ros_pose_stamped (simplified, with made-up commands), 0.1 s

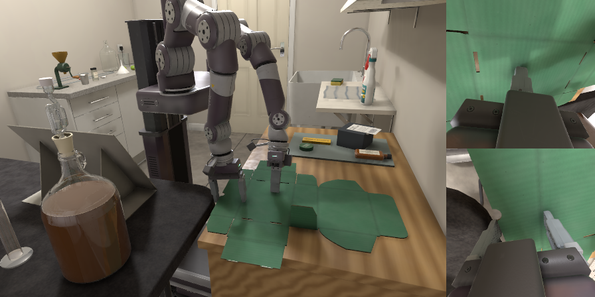R 276 -310 12, 14 -4 -99, 99 10 14, 80. L 400 -223 16, 3 -38 -93, 5 -93 38, 0. Base. Camera 578 -1034 519, -37 84 -40, 92 38 -5
right_pose: {position: {x: 0.2763, y: -0.3097, z: 0.0118}, orientation: {x: 0.670, y: 0.739, z: 0.032, w: 0.068}}
right_gripper: {position: 0.0801}
left_pose: {position: {x: 0.4005, y: -0.2230, z: 0.0161}, orientation: {x: 0.981, y: 0.028, z: 0.008, w: 0.192}}
left_gripper: {position: 0.0000}
base: {forward: 0.0000, left: 0.0000, turn_left: 0.000}

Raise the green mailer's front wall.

right_pose: {position: {x: 0.2818, y: -0.3087, z: 0.0134}, orientation: {x: 0.669, y: 0.739, z: 0.033, w: 0.070}}
left_pose: {position: {x: 0.3973, y: -0.2218, z: 0.0101}, orientation: {x: 0.982, y: 0.027, z: 0.004, w: 0.189}}
left_gripper: {position: 0.0001}
base: {forward: 0.0000, left: 0.0001, turn_left: 0.000}
